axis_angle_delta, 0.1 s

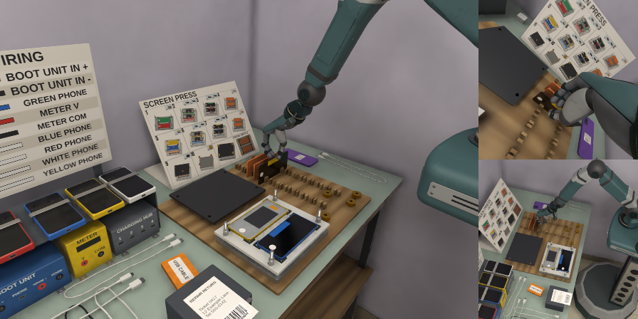R 586 85 121, -8 -1 -100, 99 13 -8, 13, tips 15 33 124, 23 61 125, 7 61 125. Base. Camera -30 735 563, 69 -56 -46, -63 -78 1

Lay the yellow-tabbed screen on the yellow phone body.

position: 3.4 -3.4 -0.1; rotation: -0.49 -0.86 0.13 5.4; gripper: 1.5; thumb: 0.0 -0.2 0.0; index: 0.0 0.1 0.0; middle: 0.0 0.1 0.0
